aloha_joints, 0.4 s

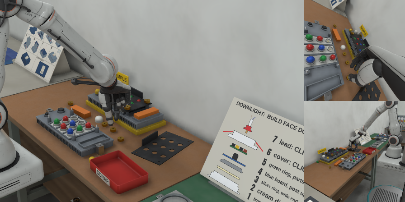R joints 14 9 128 52 36 -114, 552 -12 104, 4 -5 -100, 78 63 0, 22, tips 21 44 177, 34 88 178, 9 88 178, -14 58 89, -31 57 81. Torso joints 502. Base. Camera -460 -1275 909, 64 65 -41, 72 -69 1
[0.250, 0.150, 2.233, 0.901, 0.632, -1.993, 0.16, 0.021, 0.044, 0.177, 0.034, 0.088, 0.178, 0.009, 0.088, 0.178, -0.014, 0.058, 0.089, -0.031, 0.057, 0.081, 0.502, 0.000, 0.000, 0.000]

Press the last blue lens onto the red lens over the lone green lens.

[0.370, 0.239, 2.114, 0.894, 0.588, -2.030, 0.17, 0.021, 0.044, 0.177, 0.034, 0.089, 0.178, 0.009, 0.089, 0.178, -0.014, 0.058, 0.092, -0.031, 0.057, 0.083, 0.502, 0.000, 0.000, 0.000]
